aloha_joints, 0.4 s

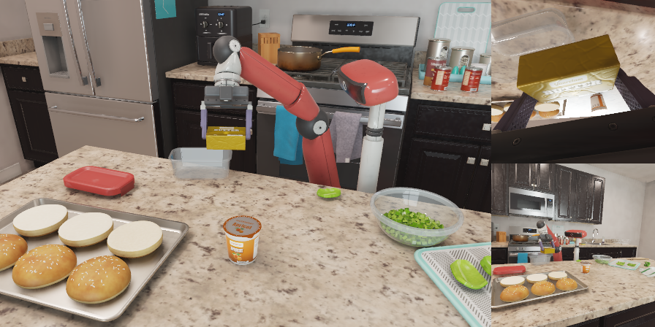R joints -35 7 6 48 31 109 -56, 288 336 1030, -19 50 -85, -93 -37 -1, 100. Torso joints 186. Camera -106 1186 1369, 34 -85 -41, -93 -37 0
[-0.606, 0.127, 0.109, 0.841, 0.542, 1.905, -0.984, 0.91, 0.186]

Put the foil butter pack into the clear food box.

[-0.635, 0.274, 0.005, 0.655, 0.625, 1.938, -1.007, 0.72, 0.185]
